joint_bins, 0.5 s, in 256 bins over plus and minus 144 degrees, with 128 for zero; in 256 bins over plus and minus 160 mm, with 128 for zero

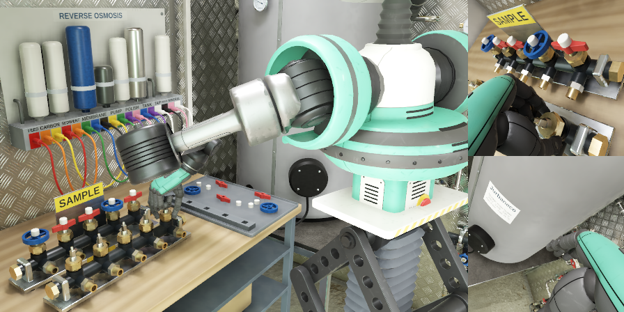R joints 66 118 -15 137 106 -94 58, 264 -355 486, -1 0 -100, 88 -48 -1, 96, tips 15 -12 123, 21 106 124, 4 106 125, -13 107 122, -28 104 102. L joints 55 55 -78 111 34 -102 124, 432 290 85, 0 1 -100, -35 -94 0, 16, tips 15 -25 125, 15 -69 125, 6 -43 74, -10 -40 66, -22 -39 59. Torso joints 336. Base. Camera -505 753 597, 77 -56 -32, -58 -81 1

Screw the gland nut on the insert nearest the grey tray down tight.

128 128 128 128 128 128 128 255 128 128 128 128 128 128 128 128 128 128 128 128 128 128 128 128 138 125 136 122 148 107 2 129 113 124 130 144 124 128 128 123 128 128 124 129 128 125 128 128 128 128
